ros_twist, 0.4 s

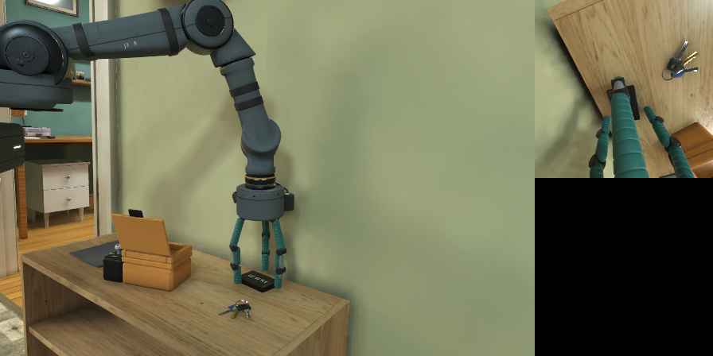R 611 97 24, 5 4 -100, -48 -88 -6, 86. Camera 384 -649 351, 30 94 -14, 96 -29 4

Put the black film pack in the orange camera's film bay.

twist: {linear: {x: 0.000, y: 0.002, z: -0.007}, angular: {x: 0.00, y: 0.00, z: 0.00}}
gripper: {position: 0.061}
